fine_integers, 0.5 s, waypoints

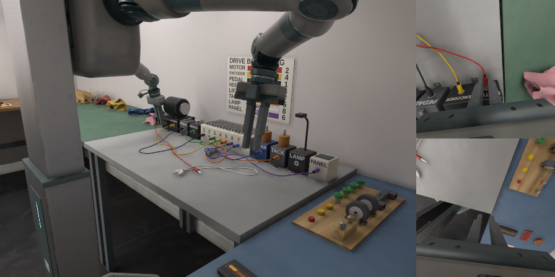R 271 -414 212, -22 -2 -98, 14 -99 -1, 22. L 617 566 45, 21 -1 -98, 0 100 -1, 13. Base. Camera -339 -924 460, 64 72 -28, 75 -66 0
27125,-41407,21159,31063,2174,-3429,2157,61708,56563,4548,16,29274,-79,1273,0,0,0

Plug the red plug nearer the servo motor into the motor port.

27344,-41344,21128,31060,2174,-3459,2157,61863,56624,4354,14,29270,-54,0,70,19,-17
